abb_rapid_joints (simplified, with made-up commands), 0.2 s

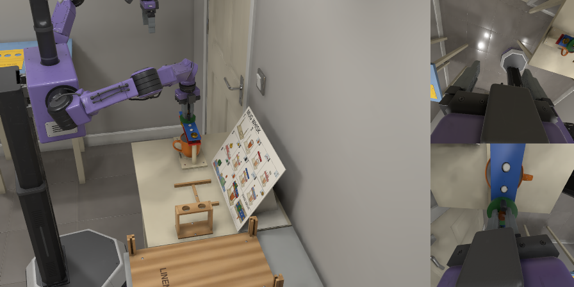R joints 113 16 57 79 -37 -84 158, 559 -66 173, 0 0 -100, -99 -14 0, 16. L joints 151 44 46 84 -8 -124 69, 499 309 433, 0 0 -100, 0 -100 0, 94. Torso joints 827. Base. Camera 35 -1701 1227, 30 76 -57, 93 -35 3
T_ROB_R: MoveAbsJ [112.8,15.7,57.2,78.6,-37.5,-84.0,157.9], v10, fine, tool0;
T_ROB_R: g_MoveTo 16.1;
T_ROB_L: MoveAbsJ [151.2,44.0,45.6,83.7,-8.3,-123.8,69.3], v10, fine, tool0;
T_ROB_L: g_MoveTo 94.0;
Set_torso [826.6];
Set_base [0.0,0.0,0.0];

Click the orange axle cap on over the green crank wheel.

T_ROB_R: MoveAbsJ [113.2,15.8,57.1,78.8,-37.2,-84.0,157.9], v10, fine, tool0;
T_ROB_R: g_MoveTo 0.0;
T_ROB_L: MoveAbsJ [151.3,44.1,45.6,83.8,-8.3,-123.8,69.3], v10, fine, tool0;
